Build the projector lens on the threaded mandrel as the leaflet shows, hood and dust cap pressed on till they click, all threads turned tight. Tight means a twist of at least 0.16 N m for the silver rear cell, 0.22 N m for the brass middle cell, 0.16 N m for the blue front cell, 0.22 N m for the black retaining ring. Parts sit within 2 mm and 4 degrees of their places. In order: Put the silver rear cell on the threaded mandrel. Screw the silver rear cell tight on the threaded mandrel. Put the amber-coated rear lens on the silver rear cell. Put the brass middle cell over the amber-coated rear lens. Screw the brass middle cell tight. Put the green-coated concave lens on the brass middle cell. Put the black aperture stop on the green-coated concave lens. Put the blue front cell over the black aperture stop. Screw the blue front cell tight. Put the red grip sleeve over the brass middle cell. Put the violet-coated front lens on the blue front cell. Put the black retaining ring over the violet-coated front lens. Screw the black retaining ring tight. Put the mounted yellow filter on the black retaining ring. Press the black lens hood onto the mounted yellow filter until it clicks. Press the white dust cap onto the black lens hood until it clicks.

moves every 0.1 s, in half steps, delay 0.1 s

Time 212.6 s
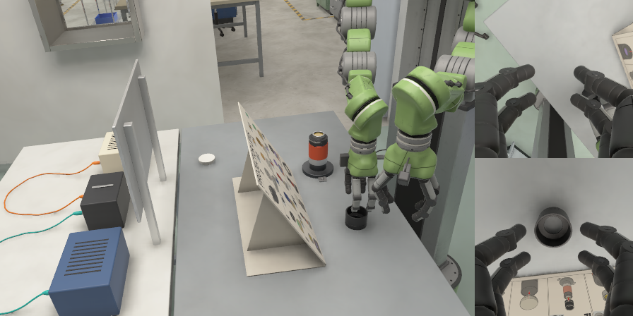C532 R564674466500600500498500400059t518462647i518537647m482537646r482463646e578615542 L574645420500600501412500547042t518529647i518471647m482471646r482529647e619601480

hold
R499498504
hold
R499498504
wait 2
R499522504
R499546504
R499552504
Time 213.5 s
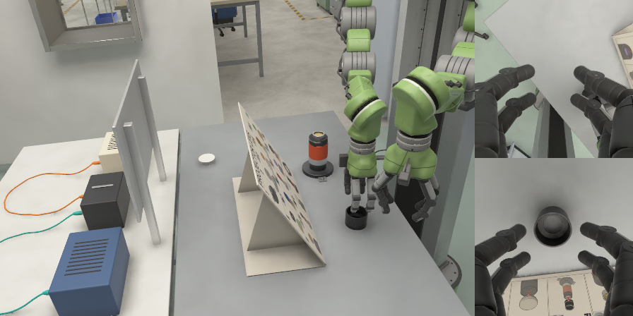C532 R563675466500600500497500400059t518462647i518537647m482537646r482463646e578616543 L574645420500600501412500547042t518529647i518471647m482471646r482529647e619601480

R500542502500500500500t500503500i500497500m500498500r500503500
R499528504t500505500i500495500m500495500r500505500
R499516504t500505500i500495500
R501508504t500505500i500495500m500495500r500505500
R502502502t500505500i500495500m500495500r500505500
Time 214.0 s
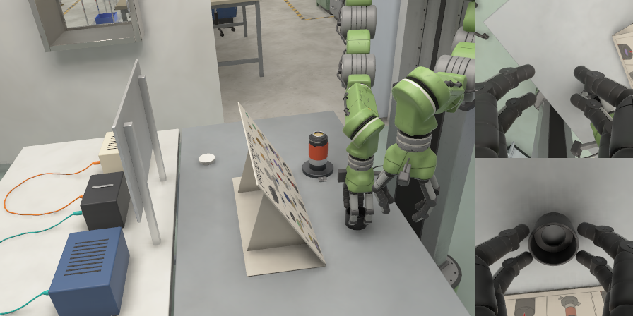C532 R563686466500600500497500400051t518466647i518533647m482534646r482466646e578617542 L574645420500600501412500547042t518529647i518471647m482471646r482529647e619601480

Rt500505500i500494500r500505500
R499500504t500505500i500494500m500496500r500505500
Rt500501499i500498499m500499500r500501500
Rt500509497i500486496m500487497r500513497
Rt500518494i500473491m500475492r500525492
Rt500524491i500466486m500467487r500533486
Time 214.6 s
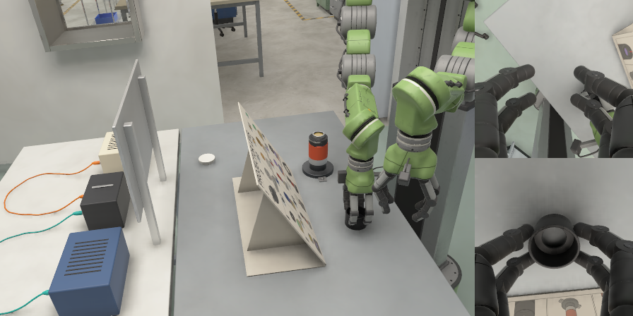C532 R563686466500600500497500400042t518471646i518529647m482529646r482471647e578617542 L574645420500600501412500547042t518529647i518471647m482471646r482529647e619601480

Rt500523492m500469488r500532487
hold
R502496502
R502486502
R499472504
R497456520
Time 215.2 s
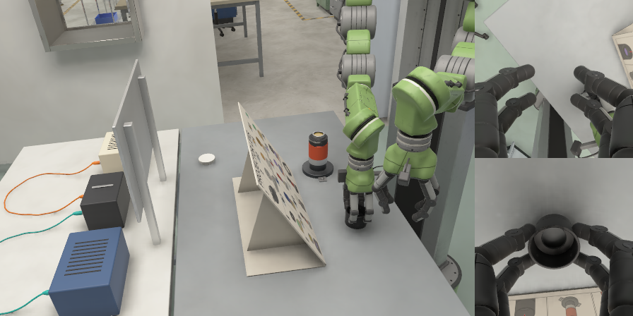C532 R563685467500600500497500400038t519473646i518527646m482527646r482473646e578617543 L574645420500600501412500547042t518529647i518471647m482471646r482529647e619601480

R492444539500498500500
R488428561
R484414574502496500500
R481410584
R478412586502498498500
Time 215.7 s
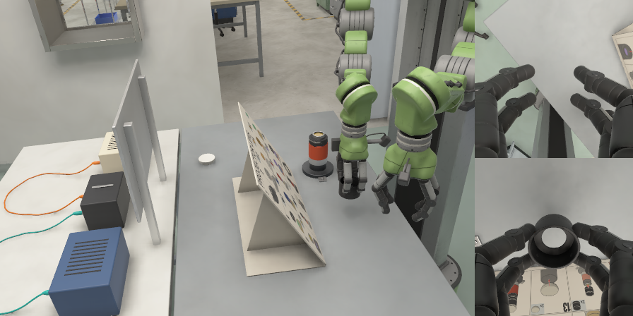C532 R560667480499600499500499400038t519473646i518527646m482527646r482473646e578620553 L574645420500600501412500547042t518529647i518471647m482471646r482529647e619601480

R477420592502498498500
R476428598502496500500
R475442605504496501500
R474454611
R475474618504498499500
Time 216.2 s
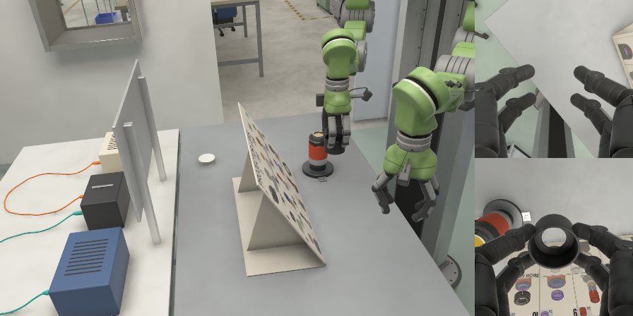C532 R554648505500600498502498400038t519473646i518527646m482527646r482473646e579615571 L574645420500600501412500547042t518529647i518471647m482471646r482529647e619601480

R475490620
R482504602504498501500
R487512581504496501500
R491516555
R494516536
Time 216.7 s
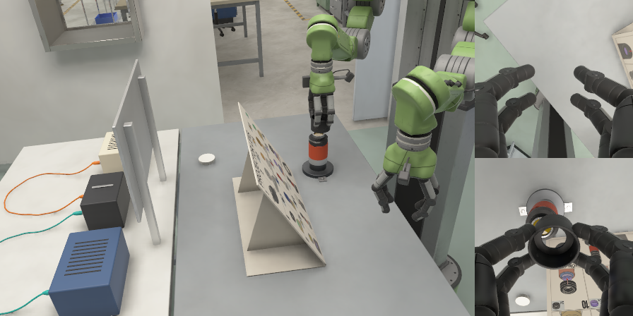C532 R549647530500600499505499400038t519473646i518527646m482527646r482473646e585612592 L574644420500600501412500547042t518529647i518471647m482471646r482529647e618601480

R499510520
hold
hold
hold
hold
R500508502
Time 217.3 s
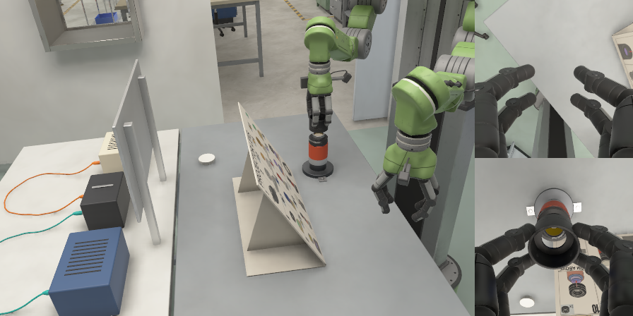C532 R548649534500600500505500400038t519473646i518527646m482527646r482473646e587613595 L574645420500600501412500547042t518529647i518471647m482471646r482529647e618601480

R500518502
R500518502
R502516502e501506504
R502518502e503502505
R502520502e503506505
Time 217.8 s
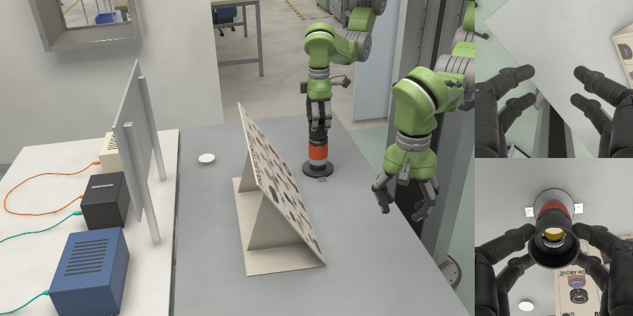C532 R548653534500600500505500400038t519473646i518527646m482527646r482473646e587616595 L574645420500600501412500547042t518529647i518471647m482471646r482529647e618601480

R502516502e502506502
R502508502e502500502
Ri501467487m501469488r501531488
Ri501468487m501469488r501531488
Rt499521493i501468487m501469488r501531488
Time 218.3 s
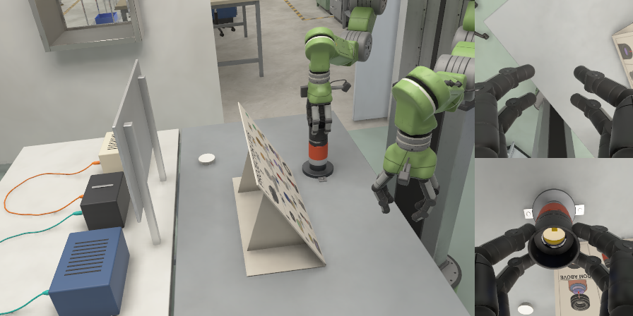C532 R548656534500600500505500400038t519473646i518527646m482527646r482473646e587616596 L574645420500600501412500547042t518529647i518471647m482471646r482529647e618601480

Ri501468487m501469488r501531488
Ri501468487m501469488r501531487
R502506502i501468487m501469488r501531487
R502512502i501468487m501469488r501531488
R502516502i501468487m501469488r501531488
R499520504i501468487m501470488r501531488
R499522504
R500524502
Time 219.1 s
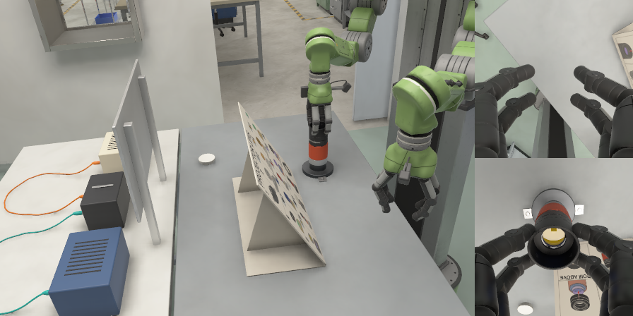C532 R548656534500600500505500400038t519473646i518527646m482527645r482473646e587616596 L574644421500600501412500547042t518529647i518471647m482471646r482529647e618601480

hold
R499520504
R499512504
R499504504
R499498504
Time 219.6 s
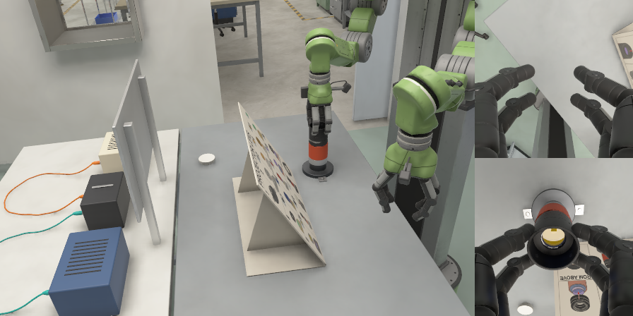C532 R548656533500600500505500400038t519473646i518527645m482526645r482473646e587617596 L574644420500600501412500547042t518529647i518471647m482471646r482529647e618601480

R501494504
R501494504t500523492
hold
hold
hold
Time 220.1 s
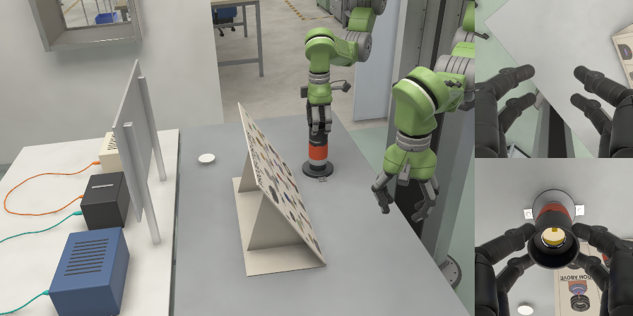C532 R548656534500600500505500400038t520473646i518527646m482527645r482473646e587616596 L574645420500600501412500547042t518529647i518471647m482471646r482529647e618601480

R500496502t499517495i500475492m500477493r500524492
R500498502t500506498i500491498m500492498r500509498
Rt500499500i500501500m500501500r500499500
Rt500499500r500499500
Rt500498500i500501500m500501500r500499500
Rt500498500i500501500m500501500r500498500
R502494502t500495500i500505500m500505500r500495500
R502486502t499491500i500509500m500510500r500490500
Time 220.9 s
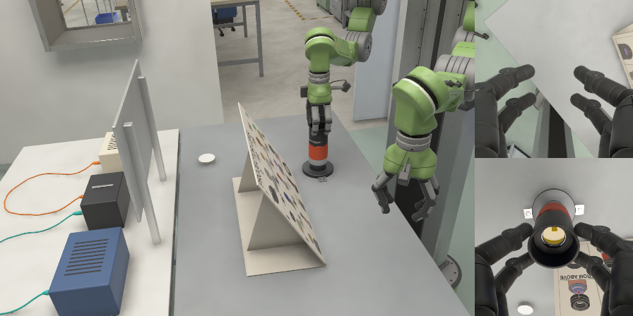C532 R548656533500600500505500400045t520469646i518530646m482530646r482470646e587616596 L574645420500600501412500547042t518529647i518471647m482471646r482529647e618601480

R501472504m500508500r500493500
R496458499500500502500t499498500i500503500m500503500r500498500
R470442483497500508500t499500500m500500501r500500501
R441430466492502513500
R421424463492502515500
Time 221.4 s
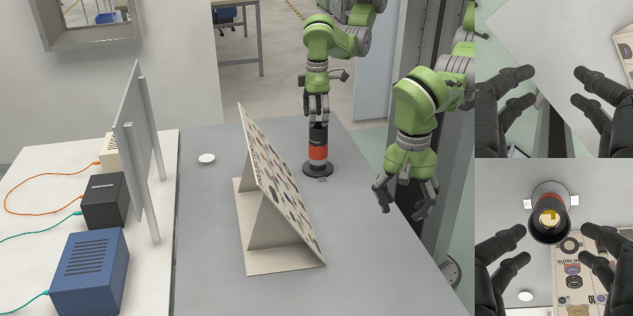C532 R544645531496600498505498400059t518463646i518537646m482537646r482463647e586611594 L574644420500600501412500547042t518529647i518471647m482471646r482529647e618601480

R412426468492502515500
R408426479492502515500
R405430489492502513500
R400436502492500513500e449480464
R397442512492500511500e444484469
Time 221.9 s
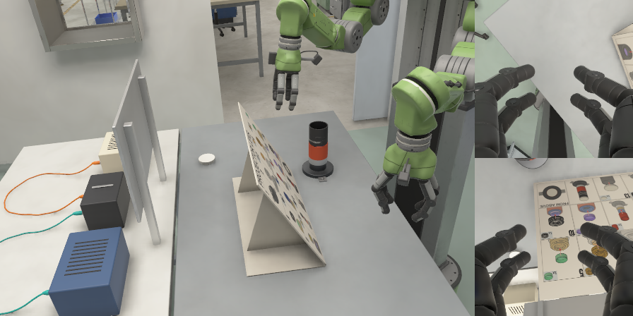C532 R519626524485598491504492400058t518463646i518537646m482537647r482463647e575602581 L574645420500600501412500547042t518529647i518471647m482471646r482529647e619601480

R393454524494502509500
R391466535494502509500
R393486548
R394504556497502504500
R401524563e448506510
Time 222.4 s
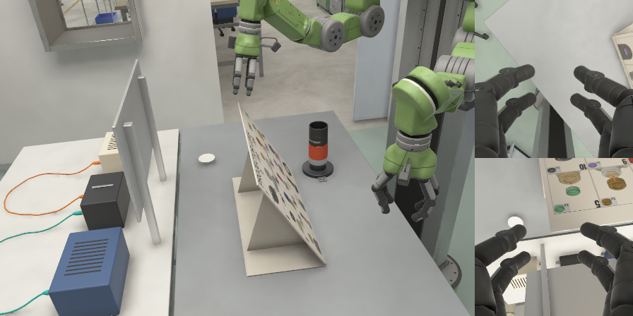C532 R490617532479597487503488401058t518463646i518537646m482537647r482463647e559598576 L574645420500600501412500547042t518529647i518471647m482471646r482529647e619601480

R410542567500502500500e453514515 Le498496498
R421562564502502498500
R432578560503502496500
R441590555503502494500
R450600549505502493500
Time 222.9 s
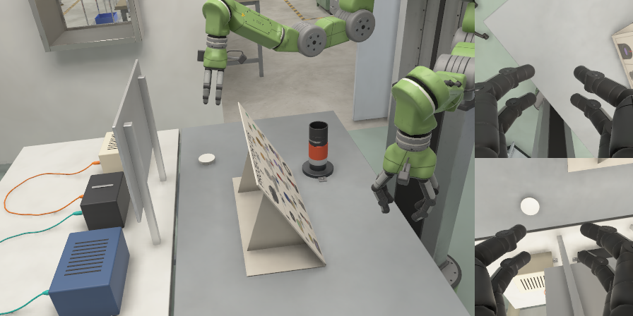C532 R468632548482598489501489401058t518463646i518537646m482537647r482463647e546601580 L574645420500600501412500547042t518529647i518471647m482471646r482529647e619601480

R459608540507502491500
R466614533507502491500
R474616526506502489500
R481616519506502489500
R490600511507500491500
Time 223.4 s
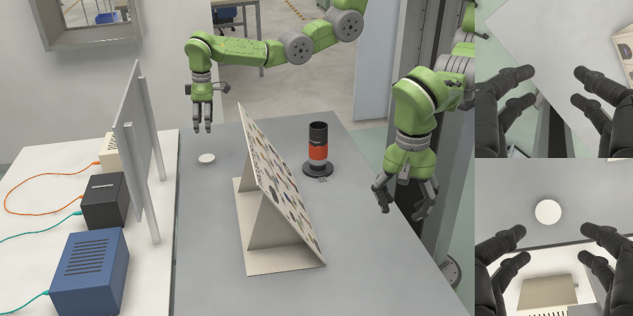C532 R458661557493600496499496400058t518463646i518537646m482537647r482463647e537607581 L574644420500600501412500547042t518529647i518471647m482471646r482529647e619601480

R497582506505500493500
R502558502503502494500
R504538501503502496500
R504518501
R504506501
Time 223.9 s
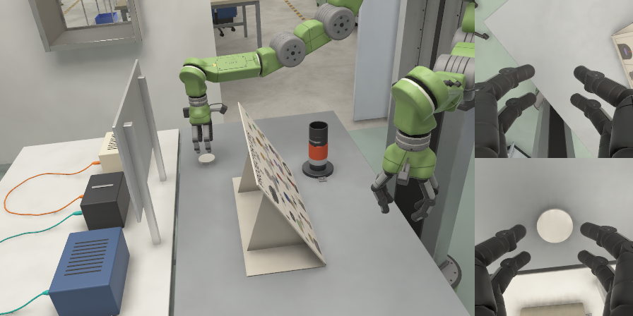C532 R457678558500600500498500400058t518463646i518537646m482537647r482463647e531608580 L574645420500600501412500547042t518529647i518471647m482471646r482529647e619601480

hold
hold
hold
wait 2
R504498499
hold
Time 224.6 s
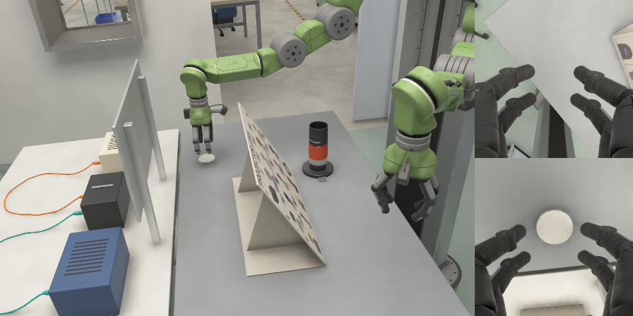C532 R457678558500600500498500400058t518463646i518537646m482537647r482463647e531609580 L574645420500600501412500547042t518529647i518471647m482471646r482529647e619601480

R504498501
hold
hold
R502524500
R500548500
R502552500
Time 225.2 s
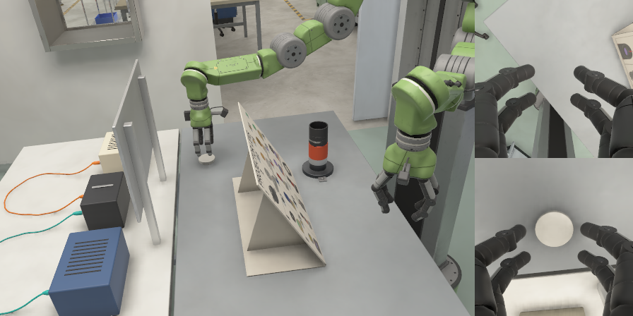C532 R457682558500600500498500400058t518463646i518537646m482537647r482463647e531609580 L574644420500600501412500547042t518529647i518471647m482471646r482529647e619601480

R502540500500500500500t500502500i500497500m500497499r500503499
R504528501t500505500i500495500m500495499r500505499
R504518501i500495500m500495500r500505500
Rt500505500i500495500m500496500r500505500
R502502502t500504500i500495500m500496500r500505500
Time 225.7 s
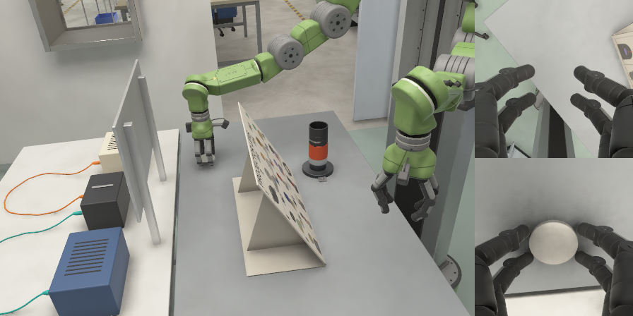C532 R457691558500600500498500400050t518467646i518533646m482532646r482467646e529610579 L574645420500600501412500547042t518529647i518471647m482471646r482529647e619601480

Rt500504500i500495500m500495500r500505500
Rt500504500i500495500r500505500
Rt500501500i500501500m500501500r500499500
Rt500505499i500491498m500492498r500509498
Rt500511497i500482495m500483495r500518495
Rt500516495i500475492m500476493r500525492
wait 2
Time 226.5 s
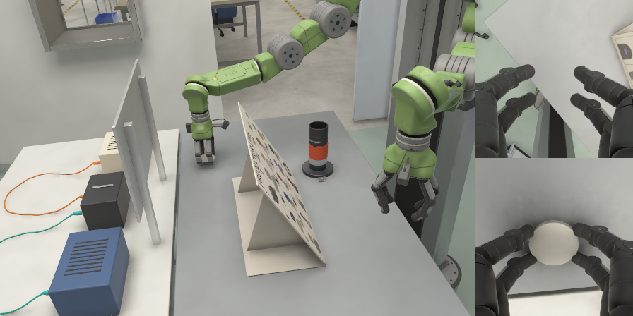C532 R457691558500600500498500400039t518472646i518528646m482527646r482472646e529610579 L574645420500600501412500547042t518529647i518471647m482471646r482529647e619601480

R504486501i500478493
R506472501500498500500m500479494
R511452506500486498500
R522432512501472496500
R544412519503458496500
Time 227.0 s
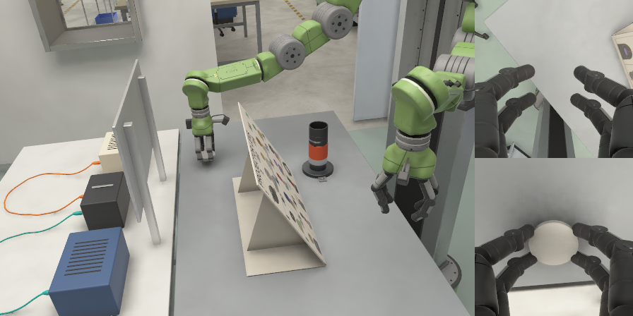C532 R458686558500600500502500400039t518472646i518527646m482527646r482472646e531610580 L574645420500600501412500547042t518529647i518471647m482471646r482529647e619601480

R566402520503448494500
R583402511503442492500
R594408497502442490500
R599418477502442490500
R602428459501442492500
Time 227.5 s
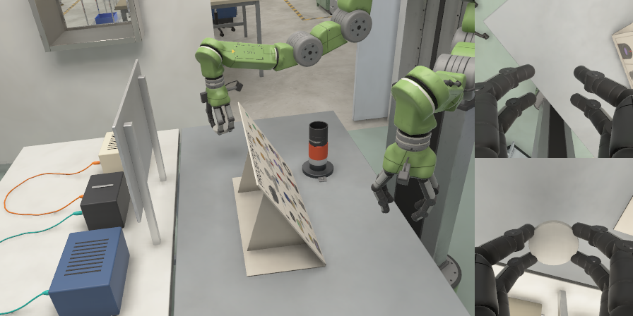C532 R475661561503600502546501411039t518472646i518527646m482527646r482472646e546610583 L574644420500600501412500547042t518529647i518471647m482471646r482529647e619601480

R603440448499442494500
R607452440499444494500
R609462436499444494500
R613472437497442495500
R617482441496442497500
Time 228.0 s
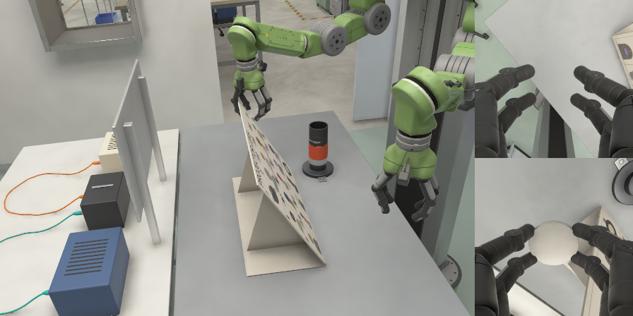C532 R502646547504600504584498446039t518472646i518527646m482527646r482472646e564603583 L574645420500600501412500547042t518529647i518471647m482471646r482529647e619601480

R622490448496442499500
R626498459494442499500
R626504469494444499500
R610508483496452501500
R588510494498462502500
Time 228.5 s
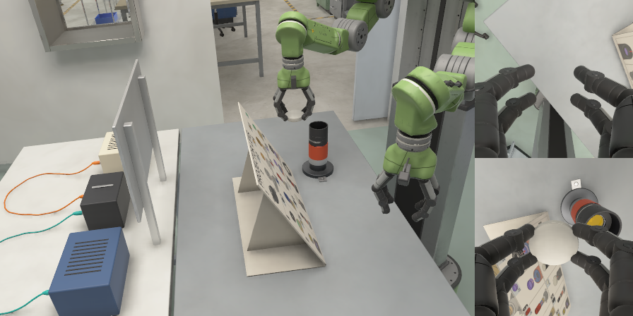C532 R534644534501600501600499496039t518472646i518527646m482527646r482472646e582604589 L574645420500600501412500547042t518529647i518471647m482471646r482529647e619601480

R561512499498472500500
R540510502498482498500
R520506503500490498500
Re498520498
hold
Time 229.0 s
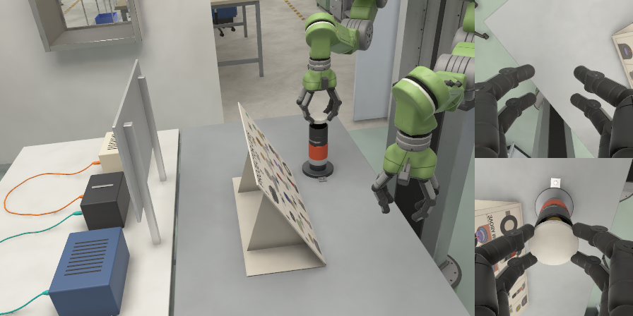C532 R548646533500600500598500519039t518472646i518527646m482527646r482472646e587606596 L574645420500600501412500547042t518529647i518471647m482471646r482529647e618601480

hold
Re499518496
Re499518496
Re499520496
R502500502
Re498518498
Re498516498
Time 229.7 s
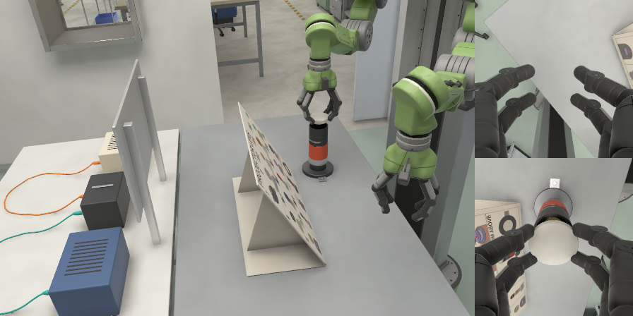C532 R549646533500600500598500519039t518472646i518527646m482527646r482472646e587607596 L574645420500600501412500547042t518529647i518471647m482471646r482529647e619601480

hold
hold
R500506502500500502500
R499512504
R499514504
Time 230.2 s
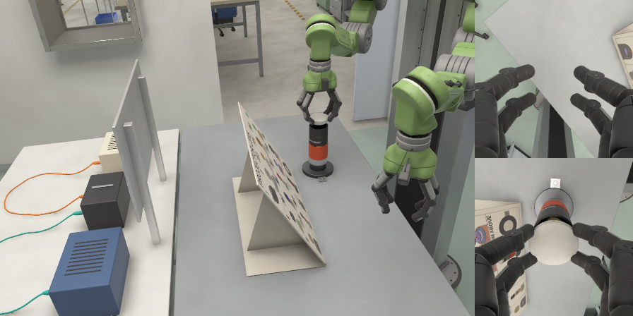C532 R548647533499600500598500519039t518472646i518527646m482527646r482472646e587609595 L574645420500600501412500547042t518529647i518471647m482471646r482529647e619601480

R502514502498500500500
R502514502
R500514502
R502510502
R502506502
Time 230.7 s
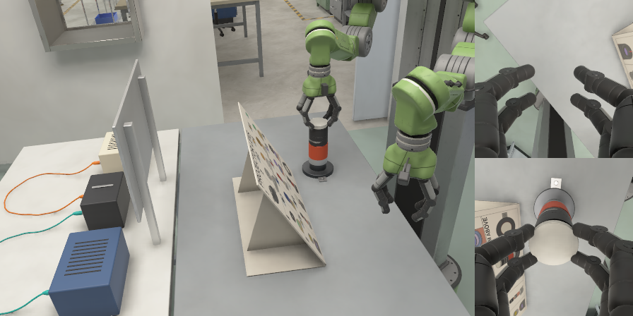C532 R548651533500600500598500519039t518472646i518527646m482527646r482473646e587612596 L574645420500600501412500547042t518529647i518471647m482471646r482529647e619601480

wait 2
R502502502
R502506502
R502508502
R502510502
R502512502
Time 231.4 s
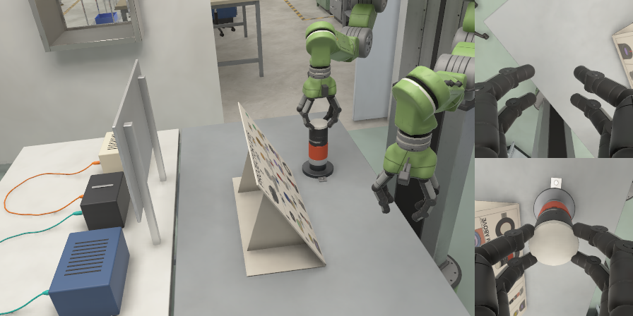C532 R548652533499600499598501519039t518473646i518527646m482527646r482473646e588613596 L574644420500600501412500547042t518529647i518471647m482471646r482529647e618601480

R502512502
R500512502i501478493m501479493r501523493
R500510502
R502504502
R502500502
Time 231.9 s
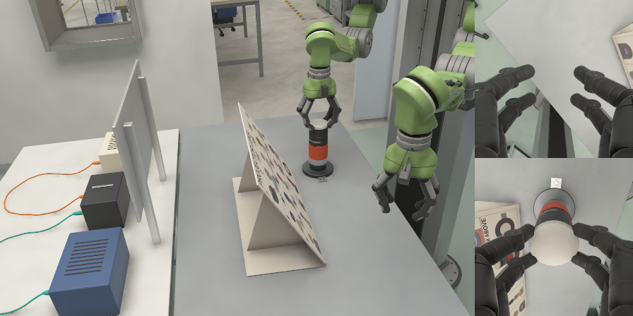C532 R548652533500600499598501519039t519473646i518527646m482527646r482473646e587613596 L574644420500600501412500547042t518529647i518471647m482471646r482529647e618601480

R502496502i501478493m501479493r501523492
R502494502i501478493m501479493r501523492
R502494502i501478493m501479493r501523492
Ri501478493m501479493r501523492
Ri501478493m501479493r501523492
Ri501478493m501479493r501523492
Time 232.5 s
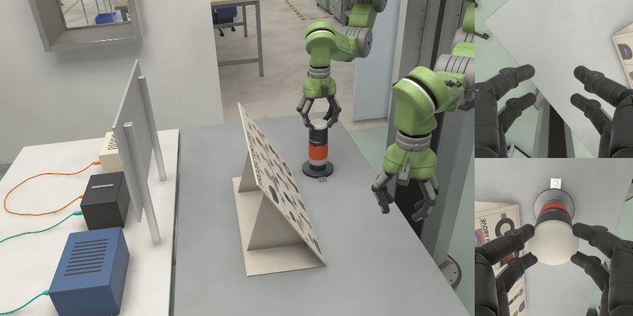C532 R548652533500600500598500519040t519472646i518528646m482527646r482472646e588613596 L574645420500600501412500547042t518529647i518471647m482471646r482529647e619601480

Rt500511497i501483495m501484495r501517495
Rt500504499i500494499m500494499r500506499
R502498502t500499500i500501500m500501500r500499500
Rt500499500i500501500m500501500r500499500
Rt500498500i500501500m500501500r500499500
Rt500498500i500502500m500502500r500498500
Rt500494500i500506500m500506500r500494500
R500494502t500492500i500510500m500509500r500490500
R502488502i500507500r500493500
R502478502
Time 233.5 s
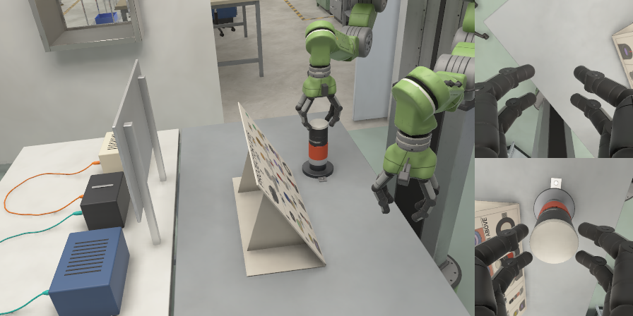C532 R548651533500600500598500519057t519464646i518537647m482536646r482464647e588612596 L574645420500600501412500547042t518529647i518471647m482471646r482529647e619601480

R503470496
R501464468
R502464436
R500474413
R499488405
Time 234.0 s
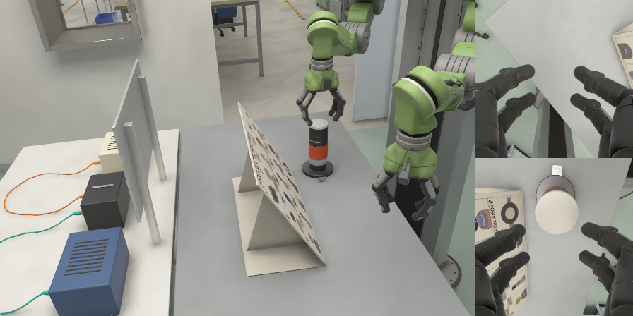C532 R548643524500600500598500519060t519462646i518538646m482538646r482462647e584607590 L574644420500600501412500547042t518529647i518471647m482471646r482529647e619601480

R499496403
R501498405
R501498419e481488430
R501496439e486478449
R502498460
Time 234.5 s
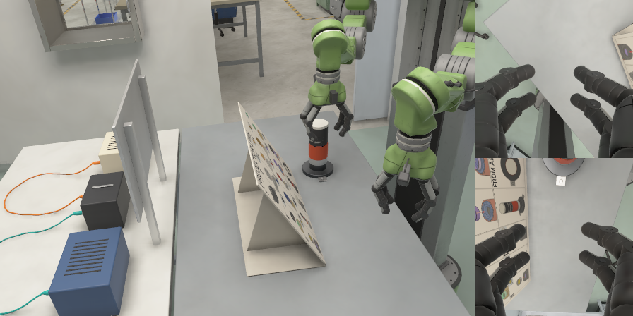C532 R548642500500600501598500519060t519462646i518538646m482538646r482462647e576604569 L574645420500600501412500547042t518529647i518471647m482471646r482529647e619601480

R502500474
R500500488
hold
R499500504500500500500
hold
